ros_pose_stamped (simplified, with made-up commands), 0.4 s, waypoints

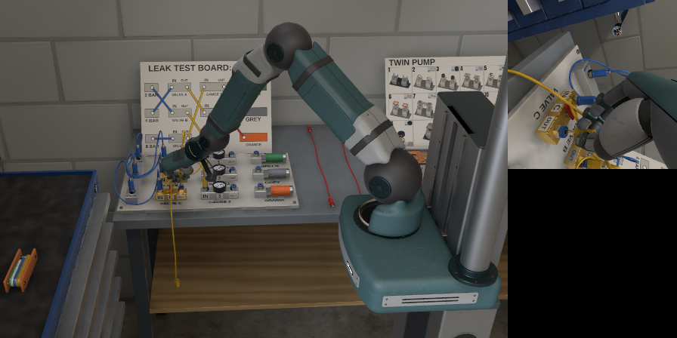R 519 -434 888, -7 -54 -84, 99 -10 -1, 4, tips 15 35 124, 23 52 125, 6 57 125. Base. Camera 408 1036 1797, -6 -85 -52, -100 6 0
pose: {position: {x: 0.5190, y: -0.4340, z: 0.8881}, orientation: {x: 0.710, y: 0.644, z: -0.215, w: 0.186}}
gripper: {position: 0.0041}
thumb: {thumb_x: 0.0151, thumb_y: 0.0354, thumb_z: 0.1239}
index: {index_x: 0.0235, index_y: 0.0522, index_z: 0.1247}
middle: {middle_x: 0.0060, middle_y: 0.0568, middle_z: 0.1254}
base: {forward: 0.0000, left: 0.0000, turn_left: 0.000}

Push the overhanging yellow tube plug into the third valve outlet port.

pose: {position: {x: 0.5197, y: -0.4358, z: 0.8800}, orientation: {x: 0.710, y: 0.644, z: -0.212, w: 0.189}}
gripper: {position: 0.0000}
thumb: {thumb_x: 0.0160, thumb_y: 0.0480, thumb_z: 0.1200}
index: {index_x: 0.0223, index_y: 0.0475, index_z: 0.1228}
middle: {middle_x: 0.0057, middle_y: 0.0486, middle_z: 0.1213}
base: {forward: 0.0002, left: 0.0000, turn_left: 0.000}
